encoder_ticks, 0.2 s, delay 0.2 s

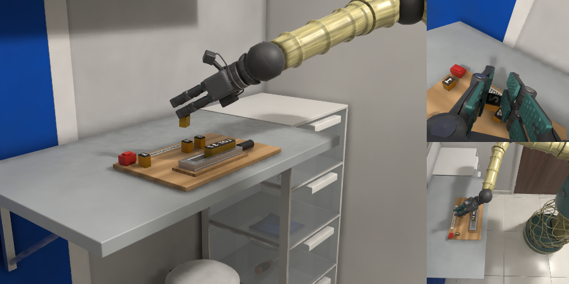R joints 98 24 73 97 31 55 88, 934 74 143, 85 20 -49, 23 -97 0, 23. Torso joints 650. Camera 184 1013 402, 55 -78 -28, -82 -58 -1
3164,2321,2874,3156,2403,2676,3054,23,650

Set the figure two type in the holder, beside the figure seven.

3209,2383,2816,3202,2466,2367,2872,0,650
